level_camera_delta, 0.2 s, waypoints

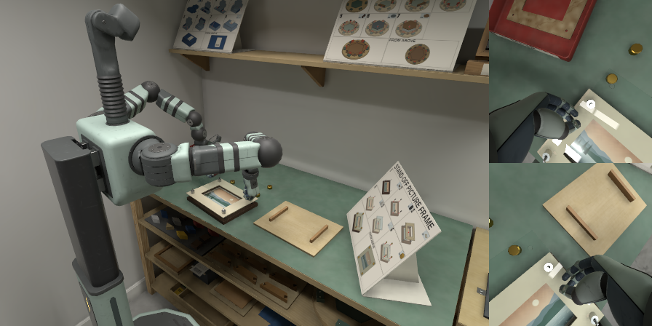R 1 669 1098, -46 70 55, 50 71 -49, 3, tips 13 35 104, 20 53 104, 4 49 105, -8 36 47. L -155 668 1266, 50 71 -50, 46 -71 -53, 3, tips 13 -39 103, 19 -56 105, 5 -52 105, -9 -36 48. Base. Camera 1617, 0 43 90, 100 1 0

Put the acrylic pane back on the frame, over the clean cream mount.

R498503497499500500497t502515494i499493498m500490495r500500500 L497502499500500501497t502487494i500506498m500510495r500501501 B500500500
